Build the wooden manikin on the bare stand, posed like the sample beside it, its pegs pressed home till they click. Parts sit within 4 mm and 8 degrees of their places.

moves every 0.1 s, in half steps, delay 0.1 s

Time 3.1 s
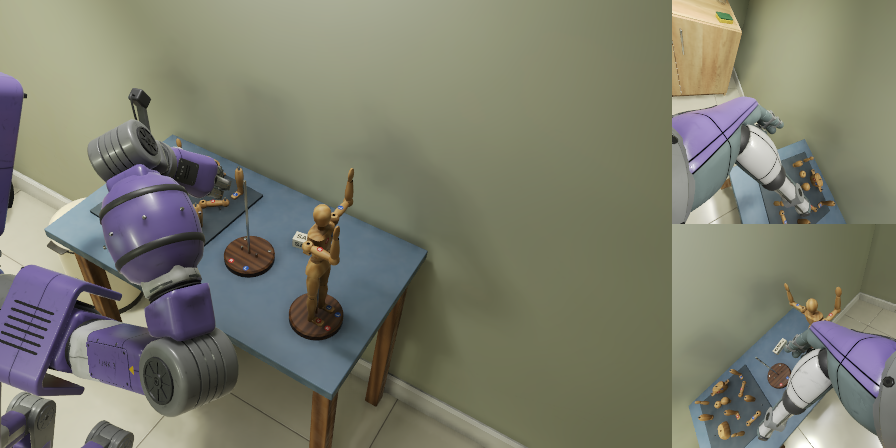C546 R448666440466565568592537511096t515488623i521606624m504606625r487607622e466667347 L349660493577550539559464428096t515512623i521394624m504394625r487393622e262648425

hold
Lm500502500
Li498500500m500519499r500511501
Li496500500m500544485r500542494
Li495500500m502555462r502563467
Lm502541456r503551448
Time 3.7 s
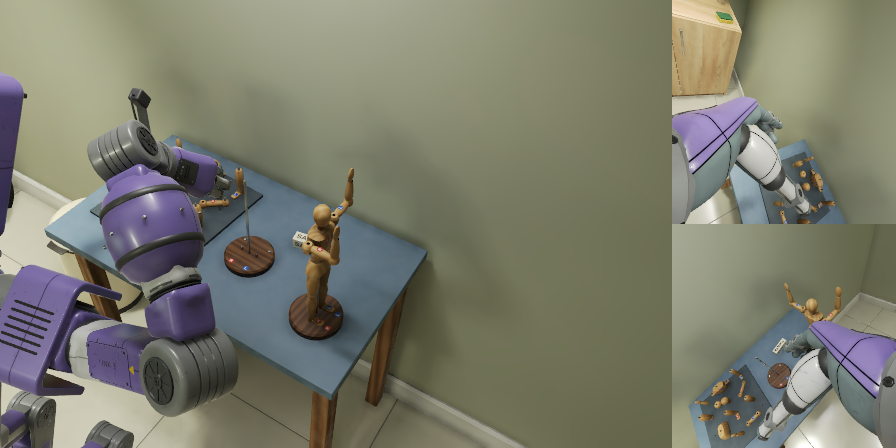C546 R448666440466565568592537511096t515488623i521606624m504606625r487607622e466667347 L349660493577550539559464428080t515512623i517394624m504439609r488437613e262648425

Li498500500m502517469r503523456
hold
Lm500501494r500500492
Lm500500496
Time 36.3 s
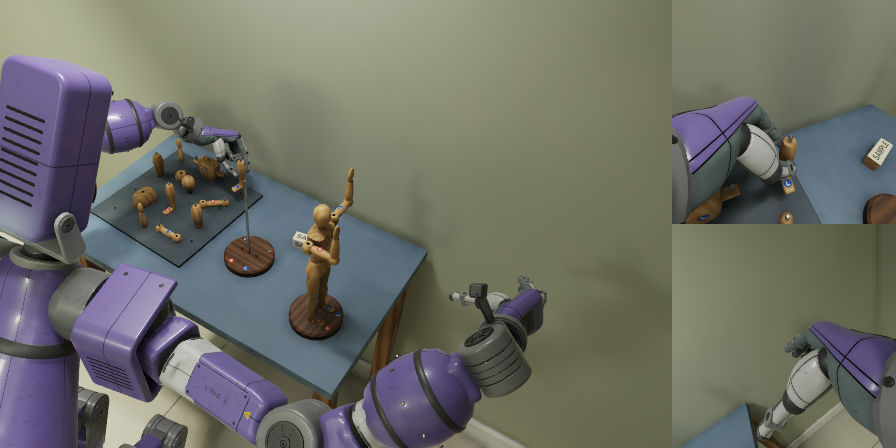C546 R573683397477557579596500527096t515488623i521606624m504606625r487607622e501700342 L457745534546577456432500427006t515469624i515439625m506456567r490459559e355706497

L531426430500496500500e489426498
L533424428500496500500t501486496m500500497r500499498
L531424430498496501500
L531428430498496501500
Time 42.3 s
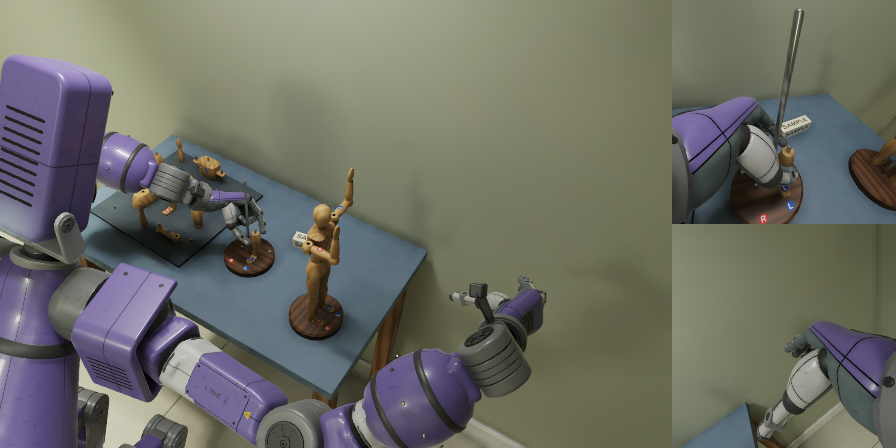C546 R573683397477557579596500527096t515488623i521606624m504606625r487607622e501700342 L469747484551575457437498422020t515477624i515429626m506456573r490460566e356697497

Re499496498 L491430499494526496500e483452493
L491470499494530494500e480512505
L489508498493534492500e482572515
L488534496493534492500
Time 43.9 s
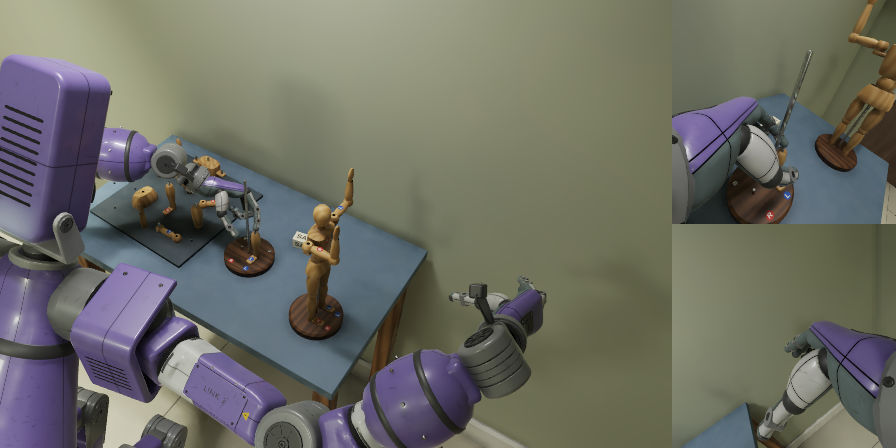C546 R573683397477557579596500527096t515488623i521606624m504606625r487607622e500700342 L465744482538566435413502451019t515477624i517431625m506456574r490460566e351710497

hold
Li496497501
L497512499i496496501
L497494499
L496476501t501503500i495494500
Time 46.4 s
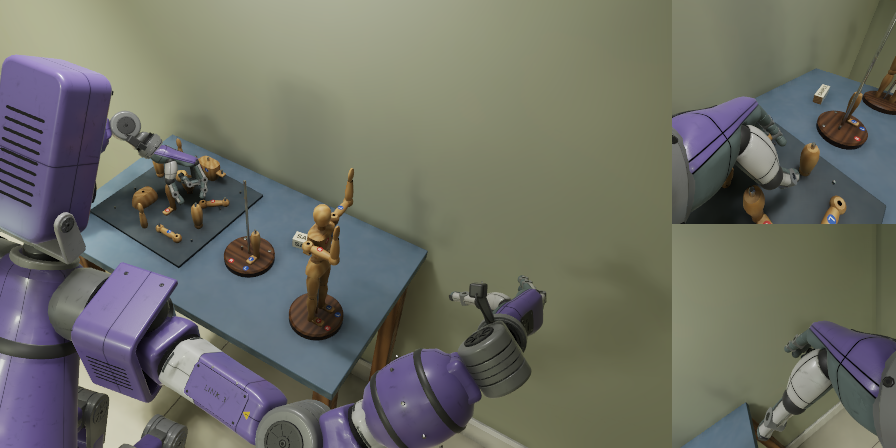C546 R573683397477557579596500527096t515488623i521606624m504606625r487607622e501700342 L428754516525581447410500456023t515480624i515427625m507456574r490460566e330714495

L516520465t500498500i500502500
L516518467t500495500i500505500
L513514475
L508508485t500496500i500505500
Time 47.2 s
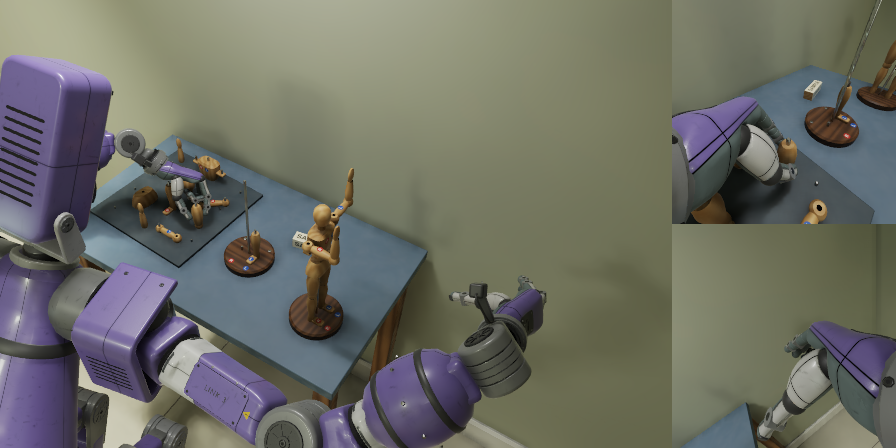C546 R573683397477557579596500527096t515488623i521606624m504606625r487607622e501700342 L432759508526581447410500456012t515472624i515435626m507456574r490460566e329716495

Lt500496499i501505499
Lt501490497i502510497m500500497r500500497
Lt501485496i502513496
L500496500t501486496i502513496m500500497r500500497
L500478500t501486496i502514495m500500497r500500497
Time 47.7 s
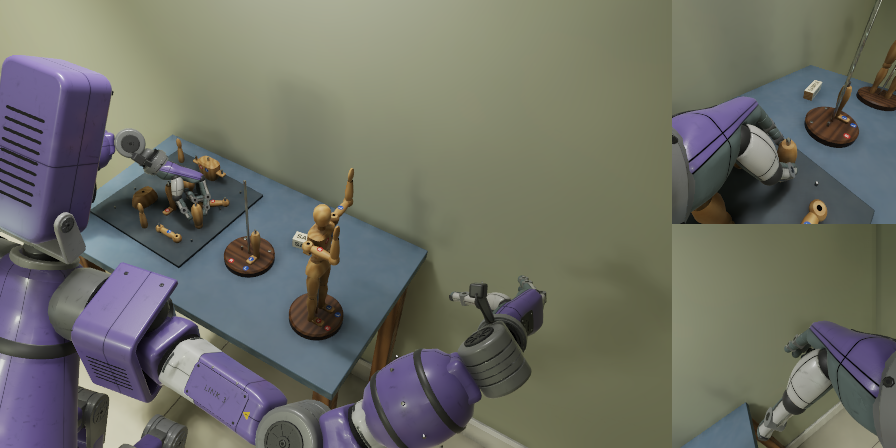C546 R573683397477557579596500527096t515488623i521606624m504606625r487607622e501700342 L432759508526581447410500456010t515471624i515437625m507456572r490460563e329716495

L504458499t501486496m500500497
L518442492501498502500m500500497r500500497e508460506
L535434484
L549422481500498500500i502513496m500500497r500499497
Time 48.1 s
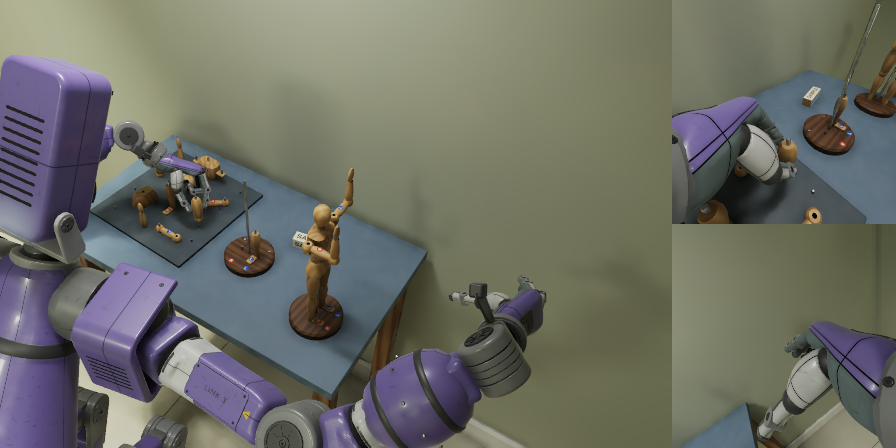C546 R573683397477557579596500527096t515488623i521606624m504606625r487607622e501700342 L434749507526581448410500456010t515471624i515437625m507456568r490460560e332709496

L554414480500496500500
L554412478500496500500e544446504
L557410476m500500497r500499498e544442500
L561414475500496500500
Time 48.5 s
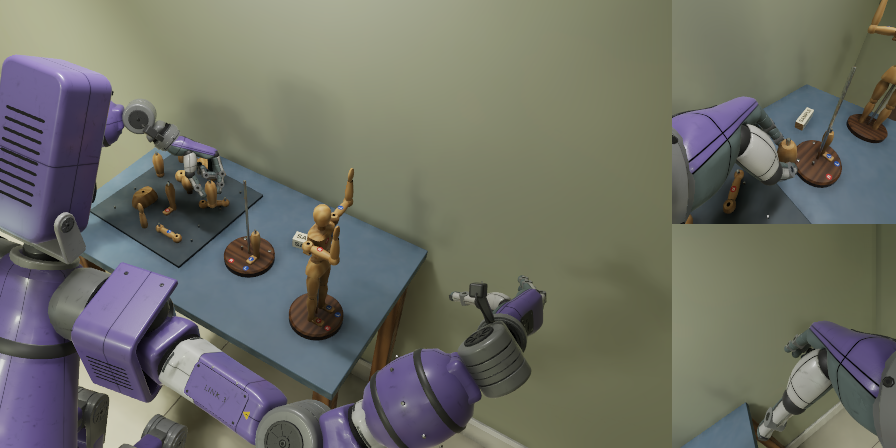C546 R573683397477557579596500527096t515488623i521606624m504606625r487607622e501700342 L444734504527581448411500454010t515471624i515437625m507456566r490459558e338701497

L565416474500496500500
L569424473500496500500
L575430471501496497500
L580438467501494497500e573452479
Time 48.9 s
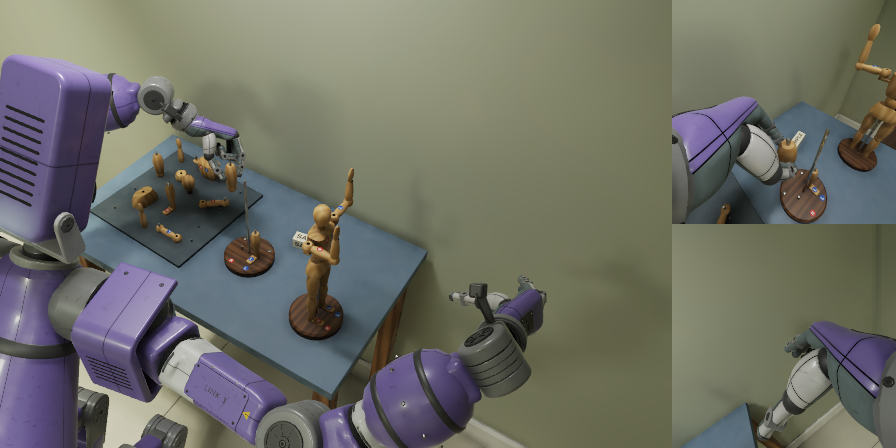C546 R573683397478557579596500527096t515488623i521606624m504606625r487607622e500700342 L460714498528581449413499451010t515471624i515437625m507456563r490458556e355688495

L580444467500494500500
L567454467500494500500
L542468469
L504482469
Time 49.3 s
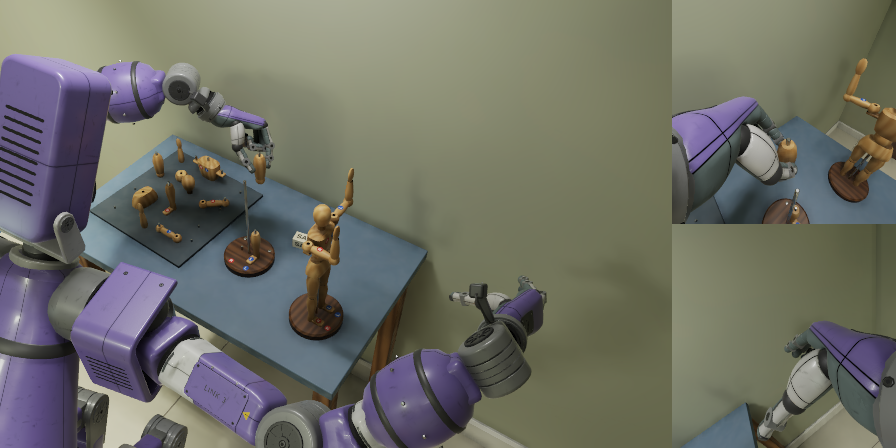C546 R573683397477557579596500527096t515488623i521606624m504606625r487607622e500699342 L475704491530581450414500448010t515471624i515437625m507456563r490458556e368681491

L472500467
L463526477e455496511
L471550484
L487568492
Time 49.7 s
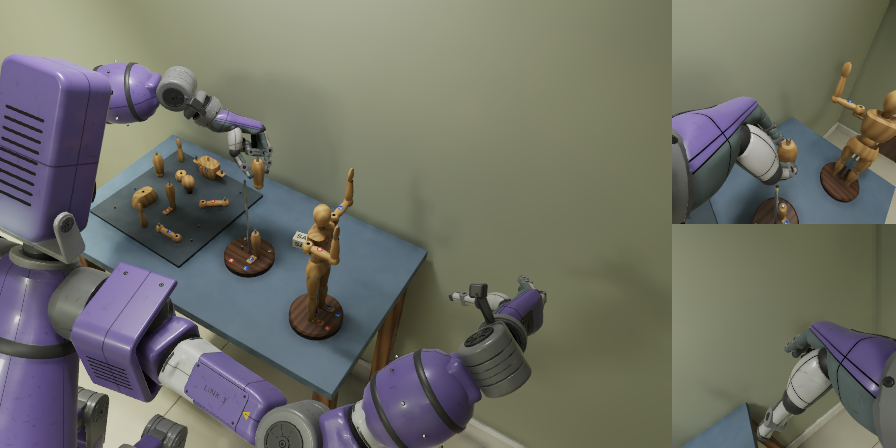C546 R573683397477557579596500527096t515488623i521606624m504606625r487607622e501700342 L471706485531581450415500448010t515471624i515437625m507456563r490458556e360680492

L495580497
L498584501
L500582500e496530508
L500570500
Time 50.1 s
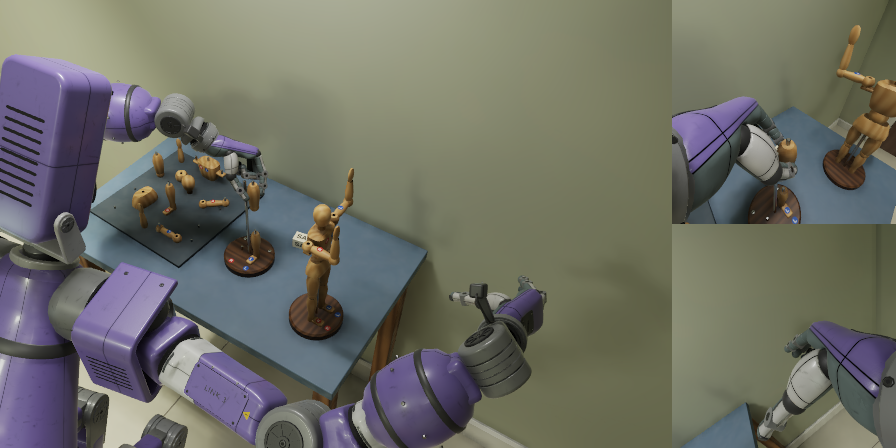C546 R573683397477557579596500527096t515488623i521606624m504606625r487607622e501700342 L470720484531581450415500448010t515471624i515437625m507456563r490458556e359686494

L500554500
L500532500
hold
hold
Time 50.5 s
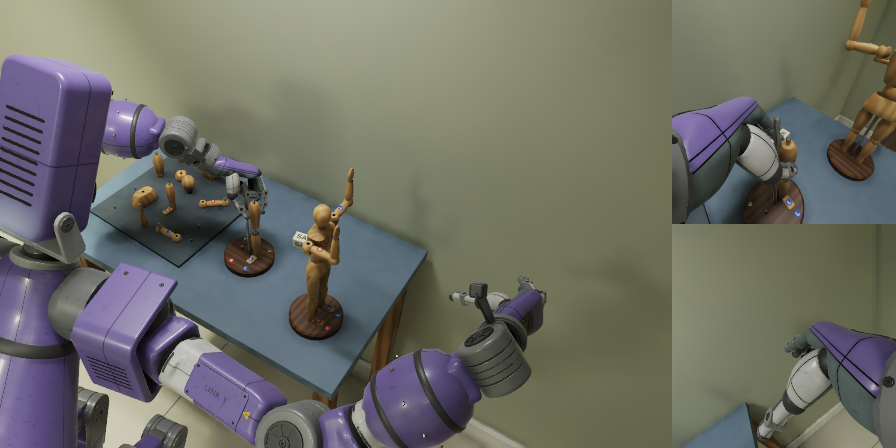C546 R573683397477557579596500527096t515488623i521606624m504606625r487607622e500700342 L470732484531581450415500448010t515471624i515437625m507456563r490458556e359691495

hold
hold
L502500499
L501504497
L499510498
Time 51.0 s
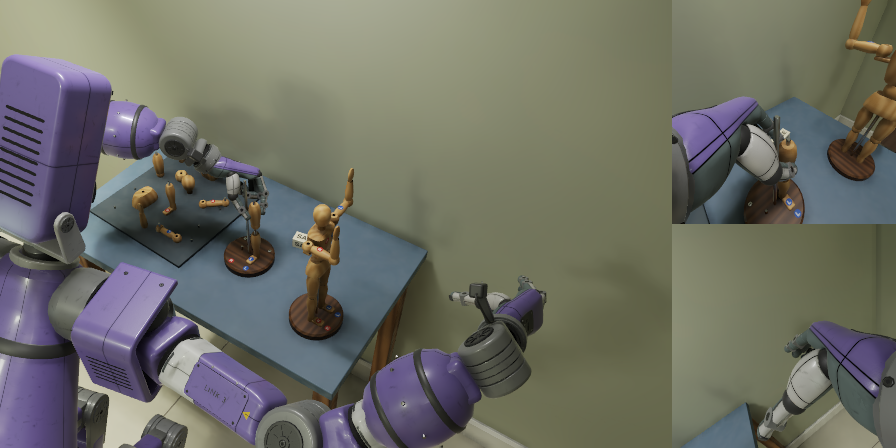C546 R573683397477557579596500527096t515488623i521606624m504606625r487607622e500700342 L470732484531581450415500448010t515471624i515437625m507456563r490458556e359691495

L500516500
L501518502t502486496m500499499r500499500
L500518500
L500512500
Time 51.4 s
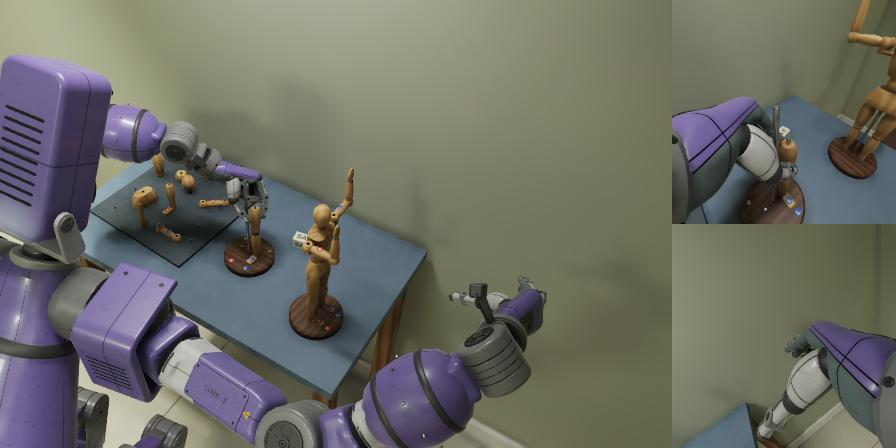C546 R573683397477557579596500527096t515488623i521606624m504606625r487607622e500700342 L470736484530581450415500448010t516471624i515437625m507455562r490457556e359693496

hold
L500500500
hold
Lt501489497i501510497
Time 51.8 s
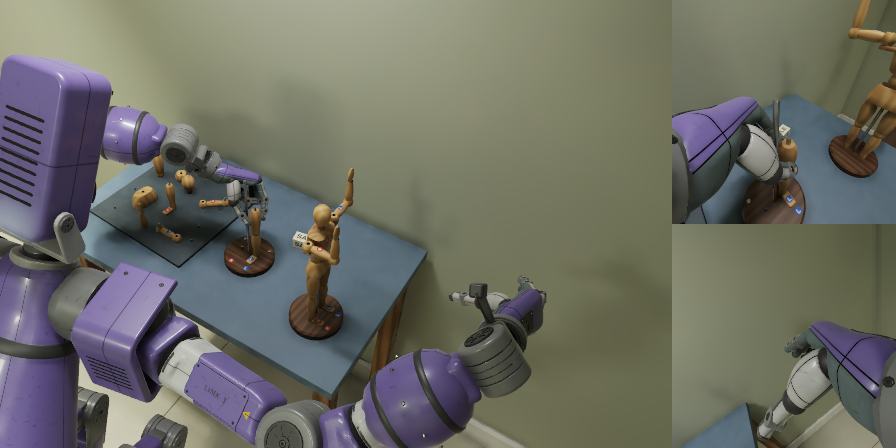C546 R573683397477557579596500527096t515488623i521606624m504606625r487607622e500700342 L470736484530581450415500448010t516471624i515437625m507455562r490457556e359693496

Lt500496499i500503499
Lt500501500i500499500
Lt500501500i500499500
Lt500502500i500499500
Lt500502500i500498500
Lt500506500i500494500m500501502r500501502
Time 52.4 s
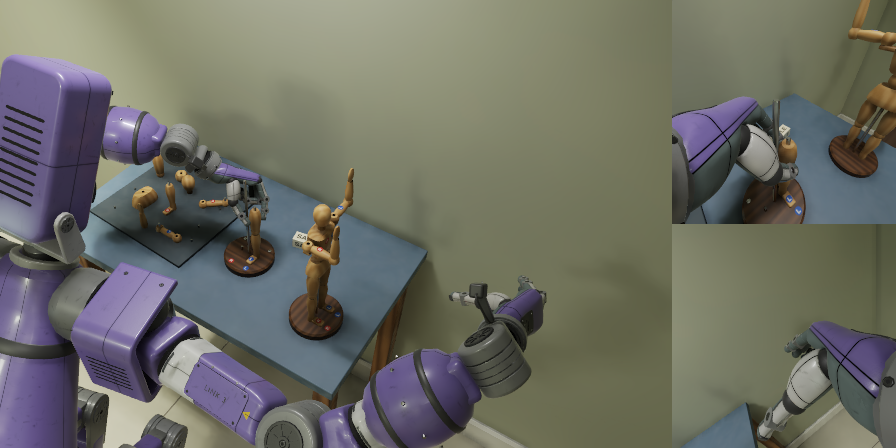C546 R573683397477557579596500527096t515488623i521606624m504606625r487607622e500700342 L470736484531581450415500448013t516473624i515435625m507455562r490457556e359693496

Lt500506500i500493500m500501506r500501505
Lt499505500m499500507r500503506
Lm499500506r500502506
Li500499500m500500506r500501505
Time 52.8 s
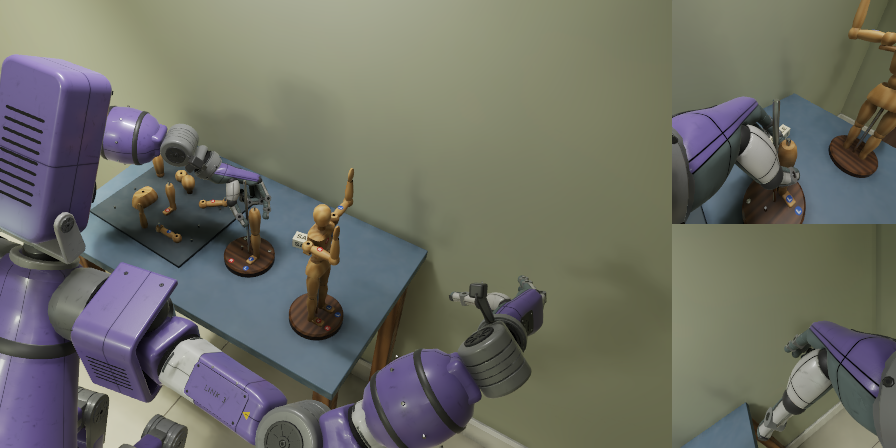C546 R573683397477557579596500527096t515488623i521606624m504606625r487607622e500700342 L470736484531581450415500448022t516479624i515428625m507456567r490459560e359693496

Lm500501504
L500496500m500500503r500500502
L496478499499506498500
L493454498497512499500m500500501
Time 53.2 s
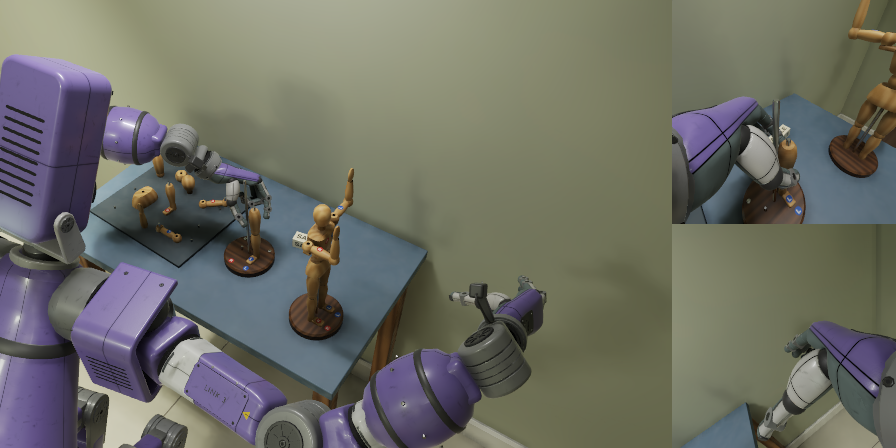C546 R573683397477557579596500527096t515488623i521606624m504606625r487607622e500700342 L470736484531581450415500448023t515480624i515427625m506456573r490460565e359693496

L489436499496516499500
L487430498495518497500e496492499
L483452499495522497500
L483478499493524498500
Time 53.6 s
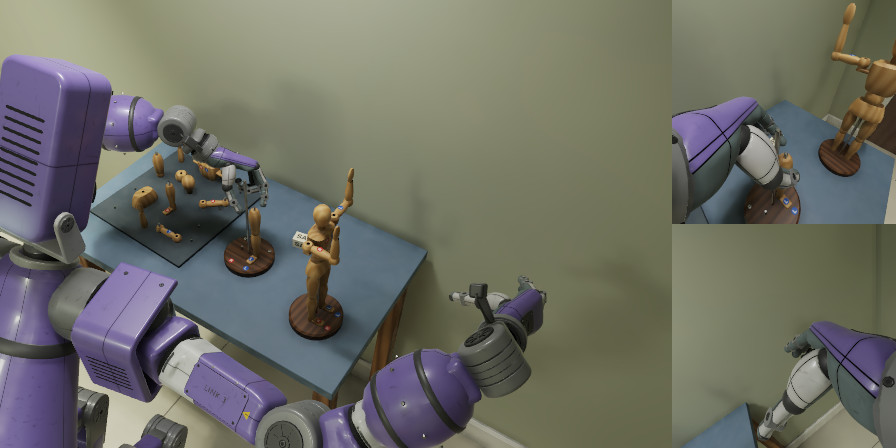C546 R573683397477557579596500527096t515488623i521606624m504606625r487607622e500700342 L468724483526579445410500457023t515480624i515427625m506457574r490460566e358693496

L485504499494522500500
L489514498496518499500
L493516498497512499500
L497512499
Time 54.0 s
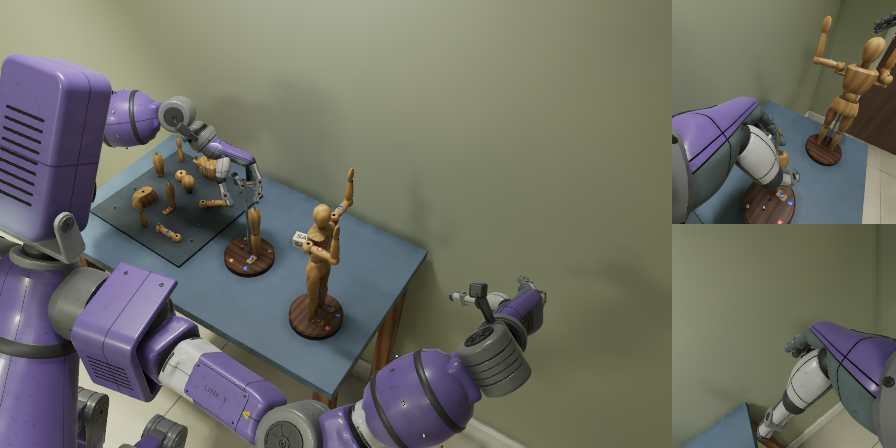C546 R573683397477557579596500527096t515488623i521606624m504606625r487607622e500700342 L464723483518577439404500472023t515480624i515427625m506457574r490460566e359698496

L500512500
L501514502
L501514502
L498518501
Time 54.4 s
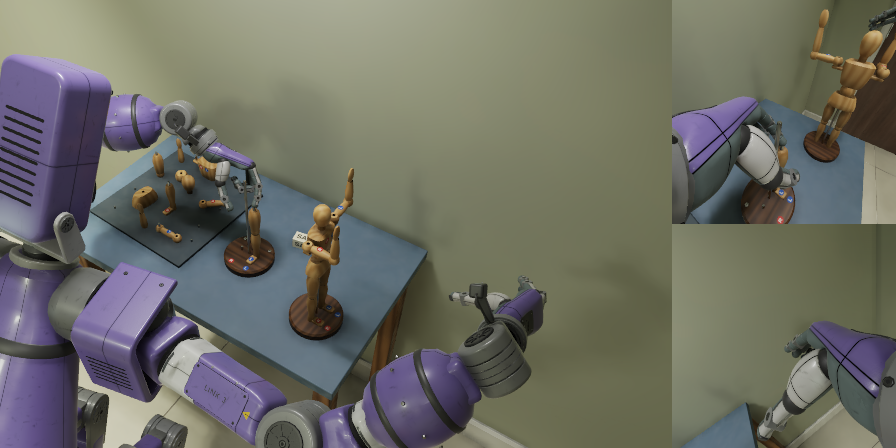C546 R573683397477557579596500527096t515488623i521606624m504606625r487607622e500700342 L464725483517577438404500474023t515480624i515427625m506457574r490460566e359700496

L498522501
L498526501
Li498498501
Li497498501
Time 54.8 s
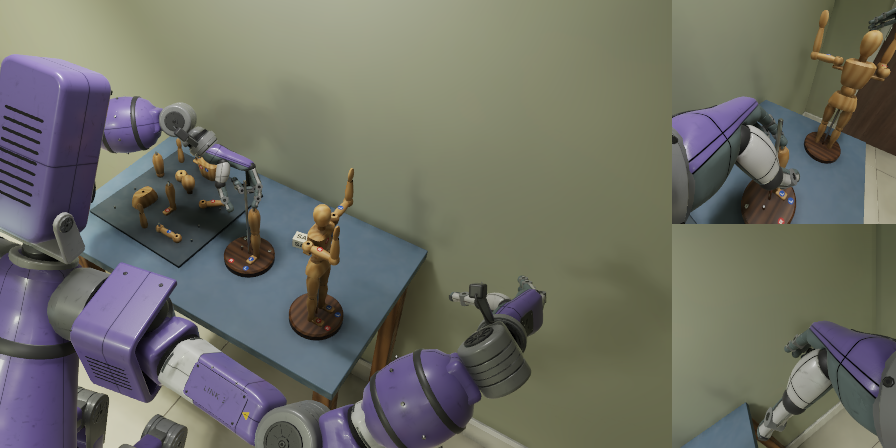C546 R573683397477557579596500527096t515488623i521606624m504606625r487607622e500700342 L464726483519576438404502474023t515480624i517428625m506456574r490460566e359701496

hold
Li496497501
L500520500
L500504500
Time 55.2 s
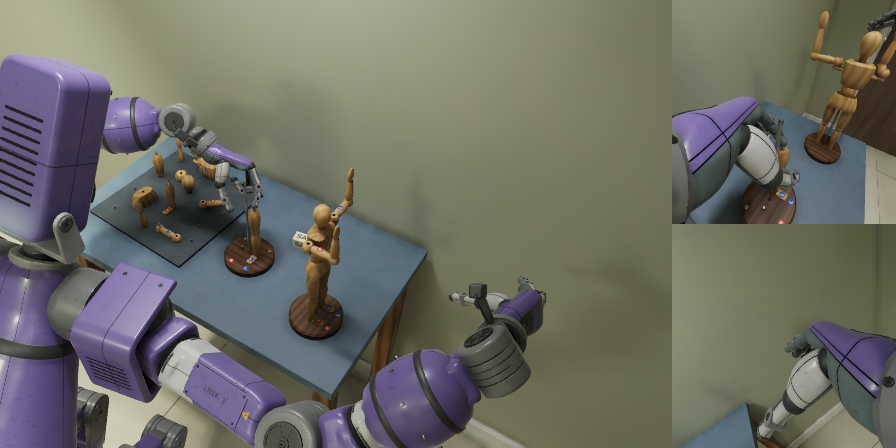C546 R573683397477557579596500527096t515488623i521606624m504606625r487607622e500700342 L464726483519576438404503474023t515480624i517428625m506456574r490460566e358701496

L497482499i496497500
L500460500e503468497
L500436500i499500499e507456496
L500414500i501501500e510450492
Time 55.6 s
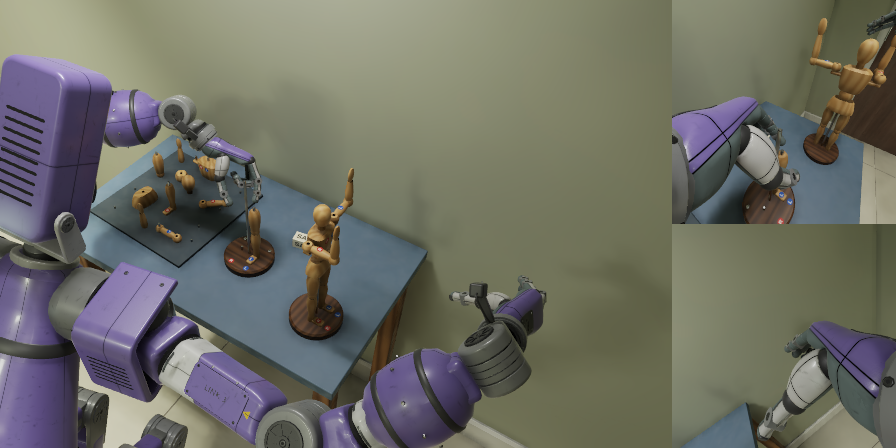C546 R573683397477557579596500527096t515488623i521606624m504606625r487607622e500700342 L464720483517577438404500474024t515480624i514425626m506456574r490460566e359698496

L498402501t500498500i501504500e511448490
L488416508500496500500t500496500i501505500e497452492
L477450518500492500500t500498500i501503500e478472499
L457492536501486502500t500497500i501505499e451494506
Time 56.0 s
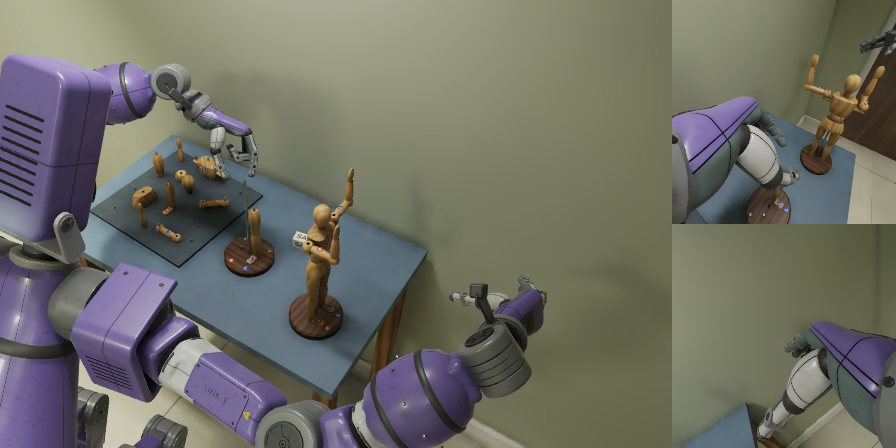C546 R573683397477557579596500527096t515488623i521606624m504606625r487607622e500699342 L462703484518577439404500472020t515477624i515429626m506457574r490460566e360688495

L442528547501482502500t500500501i500500499e430512511
L432554555503480501500t500501500i500499500
L430566555503480501500t500501500
L429570558503478501500
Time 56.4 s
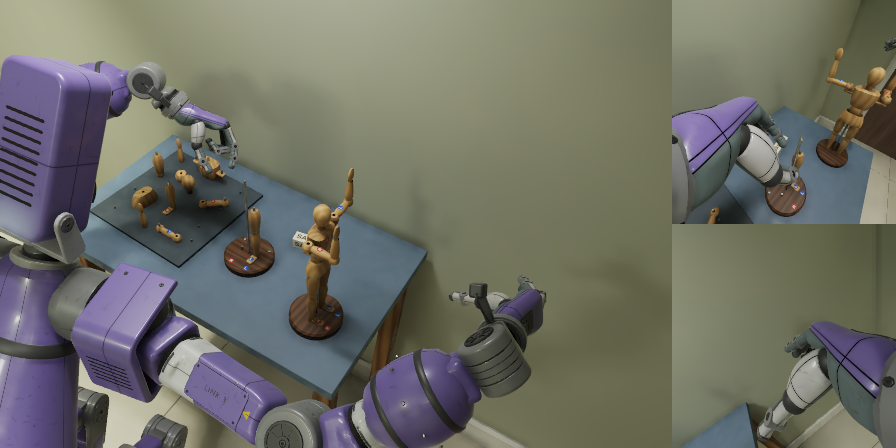C546 R573683397477557579596500527096t515488623i521606624m504606625r487607622e501700342 L448711496526578443409499458020t515477624i515429625m506456574r490460566e342691496

L430568555503478501500e423528497
L430568555501478502500e425524491
L426568557501478502500e428526488
L426568557503478501500e432530485
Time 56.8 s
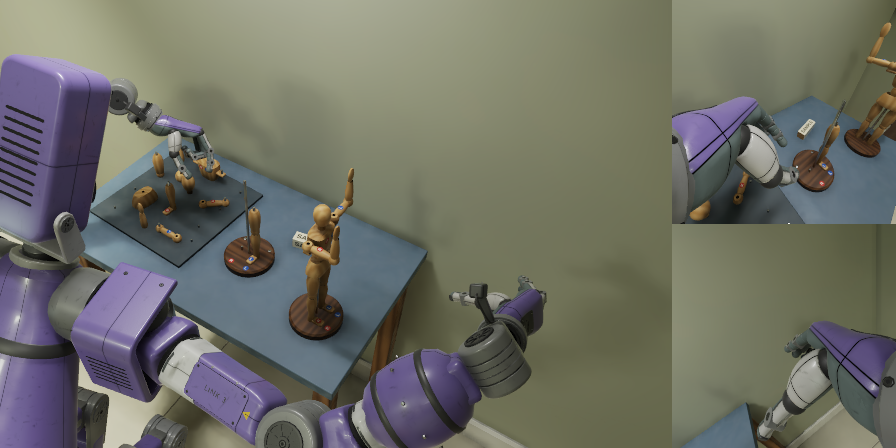C546 R573683397477557579596500527096t515488623i521606624m504606625r487607622e500700342 L435724506534579448417499445020t515477624i516429625m506456574r490460566e330696495

L430566555503480501500e439528483
L429570558503478501500
L430568555503478501500
L430566555503478503500
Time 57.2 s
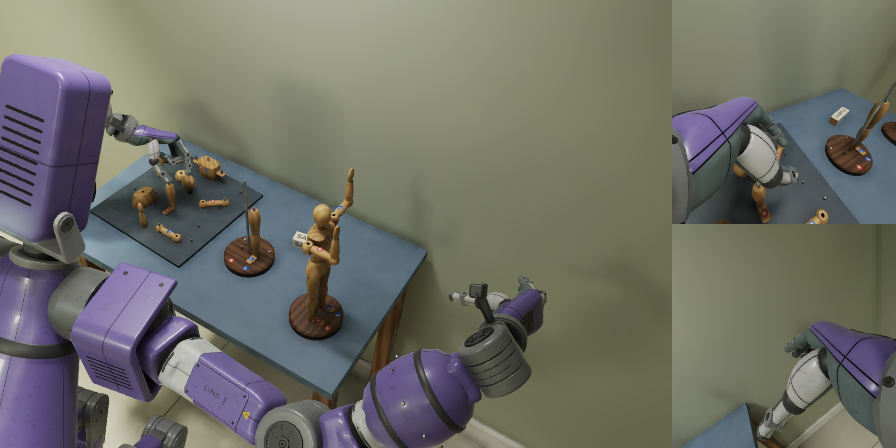C546 R573683397477557579596500527096t515488623i521606624m504606625r487607622e500699342 L418740520542580456428500431020t515477624i516429625m506456574r490460566e313704490

L432566555501480504500
L445554544501484502500
L460538531502488499500e477508487
L480518515503492501500
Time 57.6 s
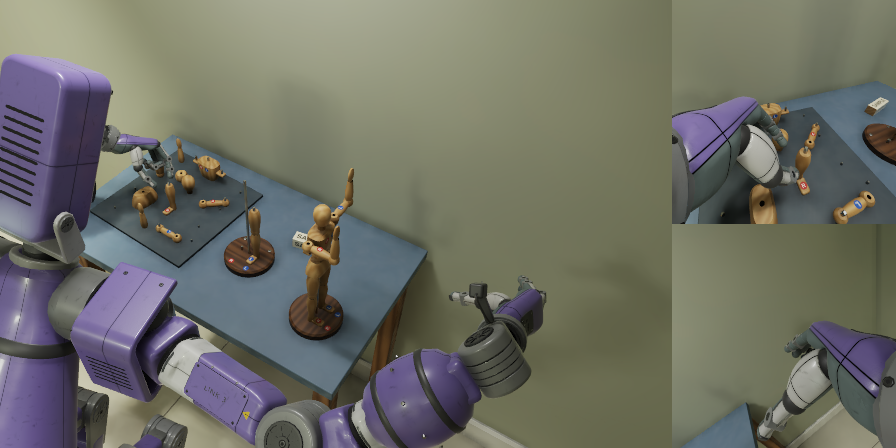C546 R573683397477557579596500527096t515488623i521606624m504606625r487607622e500700342 L406751529546581462437500423020t515477624i516429625m506456574r490460566e307708487

L494506506
L500500500500500500500
L500500500
L500500500
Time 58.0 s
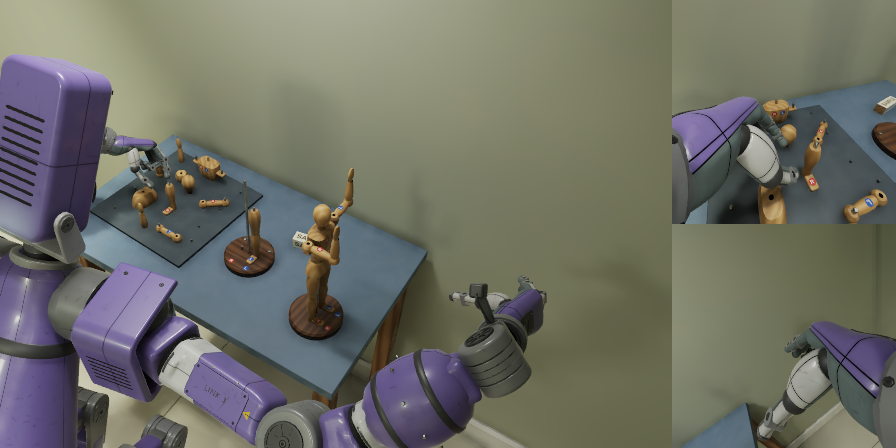C546 R573683397477557579596500527096t515488623i521606624m504606625r487607622e500700342 L405752530546581463438500422020t515477624i516429625m506456574r490460566e306708486

L502500499
L510506492
L520514483
L526518478
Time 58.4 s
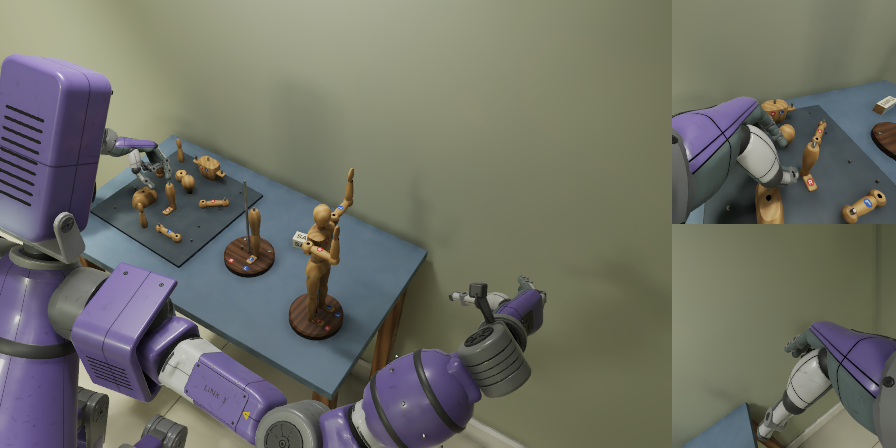C546 R573683397477557579596500527096t515488623i521606624m504606625r487607622e500700342 L406753529546581463438500422020t515477624i516429625m506456574r490460566e306708486

L530520475t500497500i500503500
L528520478t500495500i500505500
L521516482t500495500
L511508490t500495500i500505500
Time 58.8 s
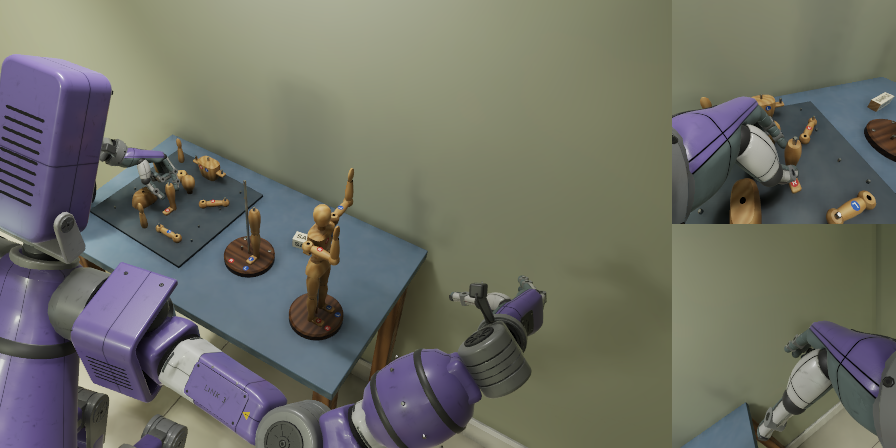C546 R573683397477557579596500527096t515488623i521606624m504606625r487607622e500700342 L413757524546581463438500422014t515473624i516433625m506456574r490460566e309709488

Lt500496500i500505500
Lt500496500i500505500
L500500500t500496500i500505500
Lt500498499i500503499
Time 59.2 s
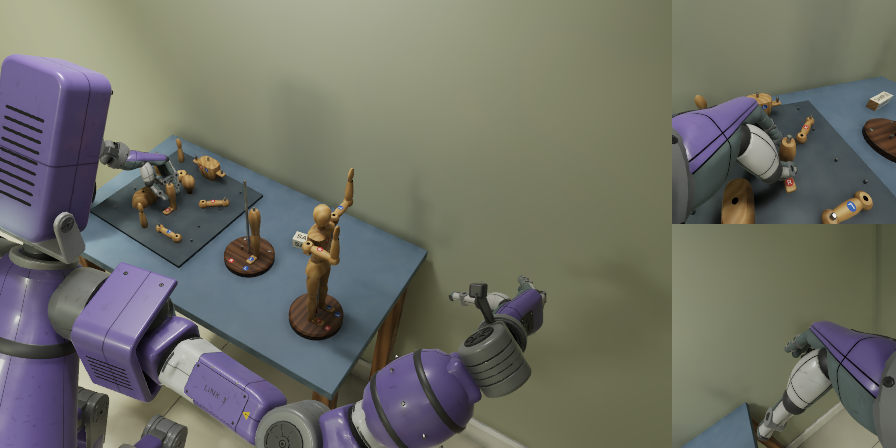C546 R573683397477557579596500527096t515488623i521606624m504606625r487607622e500700342 L413758523546581463438500422008t515470625i516437626m506456574r490460566e310709488

Lt500493498i501508498m500500499r500500499
Lt501488496i502512496m500500497r500500497
Lt501486495i502513495
L500496500t502485495i502514495m500500497r500500497
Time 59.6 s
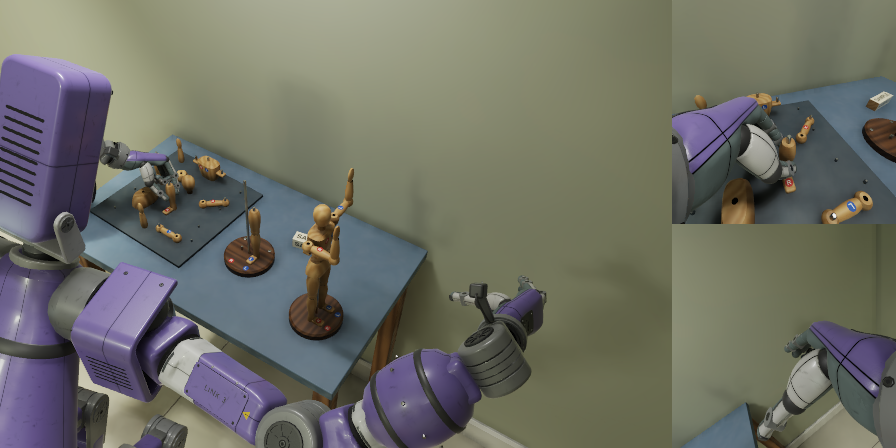C546 R573683397477557579596500527096t515488623i521606624m504606625r487607622e500700342 L413758523546581463438500422006t515469624i516439625m506456572r490460564e310709488

L500482500m500500497r500500497
L503466497t501486496m500500497
L517470488m500500497r500500497
L536482475e518480511
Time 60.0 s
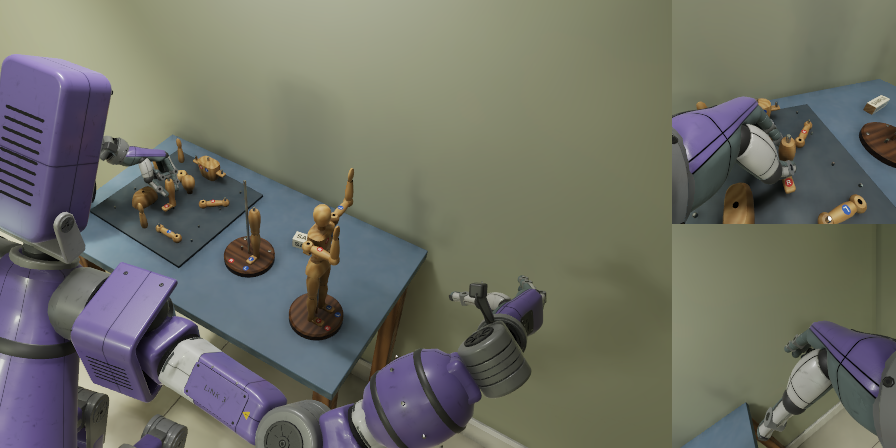C546 R573683397477557579596500527096t515488623i521606624m504606625r487607622e500700342 L415753522546581463438500422006t515468624i516439625m506456568r490460560e310707488

L561494454500498500500t502486496m500500497r500499497
L578496442500496500500
L587498433500494500500m500500497
L587498433500494500500m500500497r500499499
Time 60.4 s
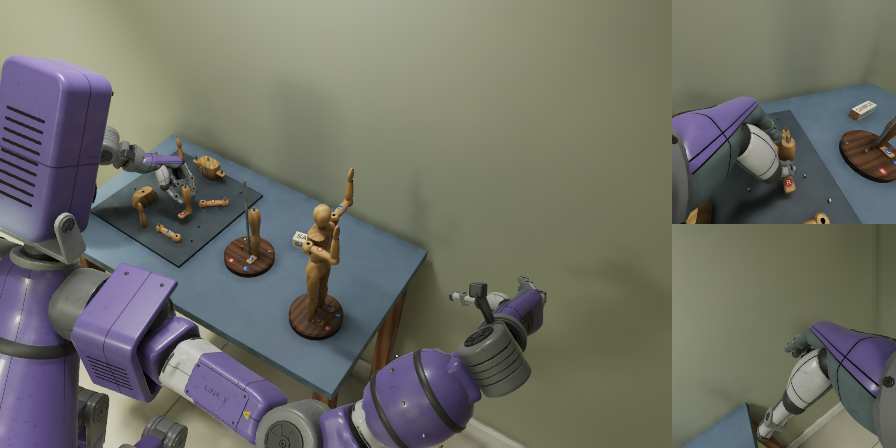C546 R573683397477557579596500527096t515488623i521606624m504606625r487607622e501700342 L430752511547581465440500420006t515468624i516439625m507456565r490459557e319704493

L589498432500494500500e577504521
L590498434e584508518
L590496434500496500500m500499499r500499499e585512514
L586498435500494500500e587516508
